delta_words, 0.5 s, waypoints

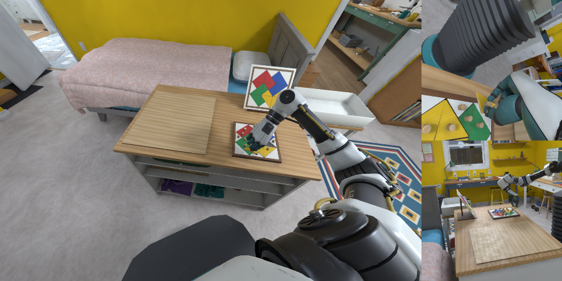R 211 504 366, -22 97 14, -52 0 -85, 1, tips 15 35 124, 16 60 125, 7 43 71, -10 40 64, -22 40 58. Base. Camera 579, 3 79 62, 100 -4 0

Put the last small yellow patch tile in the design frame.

R right 0 tipaway 0 close 1t500502500i500498500m500500500r500500500l500500500 B465412563
